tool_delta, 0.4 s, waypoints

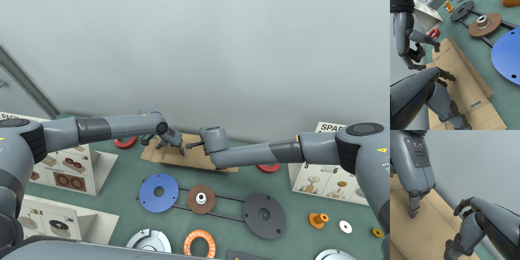R 45 654 428, 1 100 0, -6 0 100, 38, tips 17 9 116, 27 84 117, 6 44 75, -13 40 67. L -112 688 426, -23 97 7, -97 -23 5, 71, tips 17 13 122, 29 -107 123, 6 -44 75, -13 -40 67. Base. Head 6 52. Camera 717, 0 79 62, 100 0 0

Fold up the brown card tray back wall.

R482548522506500500501t501500500i500500500m500500500r500500500 L504502514494501502485t500500499i499508503m500500500r500500500 B500500500 E499499
